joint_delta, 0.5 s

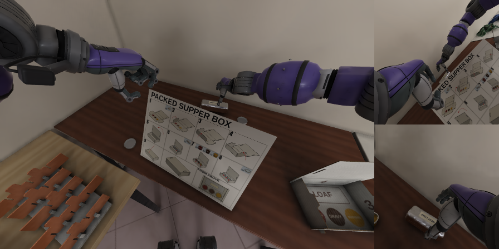R joints 114 45 -113 87 36 -39 92, 670 -217 931, 26 14 -96, 95 -19 23, 84, tips 15 -4 125, 21 95 126, 4 96 125, -13 97 121. L joints 98 59 -55 128 85 -60 13, 444 79 1128, 16 -22 -96, -55 79 -27, 15, tips 17 -26 106, 17 -68 108, 6 -44 74, -10 -40 66. Torso joints 447. Base. Head -5 50. Camera 156 -7 1327, 64 -6 -77, -9 -100 0

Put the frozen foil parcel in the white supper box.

R429425525377451497575499t500501500i500501500m500501500r500500500 L499500500500501501499501t500500500i500500500m500500500r500500500 B500500500
